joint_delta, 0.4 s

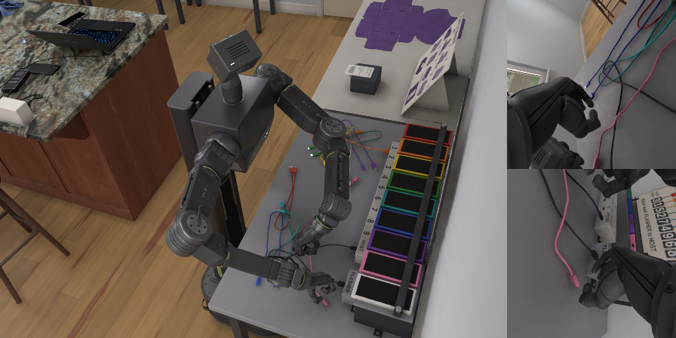R joints -43 107 5 110 -51 4 94, 475 -373 35, 45 -21 -87, 42 91 0, 13, tips 14 22 90, 14 58 92, 5 37 63, -8 34 56, -17 33 50. L joints 72 -18 -87 56 109 -67 -100, 379 -275 66, 14 -35 -93, 93 37 0, 0, tips 14 -31 90, 16 -49 92, 5 -37 63, -8 -34 56, -18 -33 50. Torso joints 741. Base. Camera 712 -1091 1370, -35 61 -71, 91 39 -11

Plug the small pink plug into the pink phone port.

R500499500500500500500501t500500500m500500500r500500500l500500500 L458536492521480529460508t500506501i499494500m500500500r500500499l501500500 B500500500
